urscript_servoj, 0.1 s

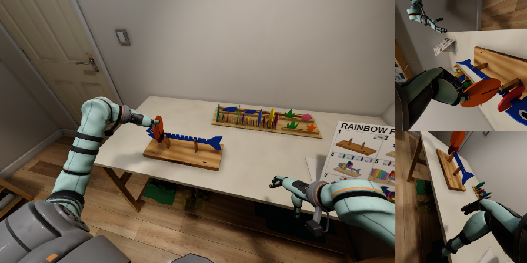R joints 54 49 -55 122 72 -77 50, 420 -59 913, 0 0 -100, 64 77 0, 81, tips 13 -11 103, 18 88 105, 3 89 106. L joints 6 46 34 108 110 -96 -68, 451 466 1002, 73 20 -65, -20 98 7, 0, tips 13 -32 105, 17 -45 106, 4 -45 106. Torso joints 261. Base. Head 30 37. Camera 122 45 1394, 62 40 -67, 50 -87 -5
servoj([0.9371, 0.8531, -0.9625, 2.1289, 1.2549, -1.3377, 0.8749]) # right
rq_move(0) # right
set_thumb([0.013, -0.011, 0.103]) # right
set_index([0.018, 0.088, 0.105]) # right
set_middle([0.003, 0.089, 0.106]) # right
servoj([0.1107, 0.8048, 0.5978, 1.8863, 1.9161, -1.6805, -1.1926]) # left
rq_move(254) # left
set_thumb([0.013, -0.032, 0.105]) # left
set_index([0.017, -0.045, 0.106]) # left
set_middle([0.004, -0.045, 0.106]) # left
set_torso([0.261])
set_base([0.000, 0.000, 0.0000])
set_head([0.5234, 0.6469])

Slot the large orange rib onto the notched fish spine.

servoj([0.9361, 0.8539, -0.9625, 2.1293, 1.2545, -1.3370, 0.8742]) # right
set_index([0.018, 0.089, 0.104]) # right
servoj([0.1963, 0.8255, 0.5663, 1.7350, 1.9117, -1.6717, -1.2082]) # left
rq_move(255) # left
set_thumb([0.013, -0.038, 0.103]) # left
set_index([0.017, -0.041, 0.104]) # left
set_middle([0.004, -0.043, 0.105]) # left
set_base([0.000, 0.000, -0.0003])
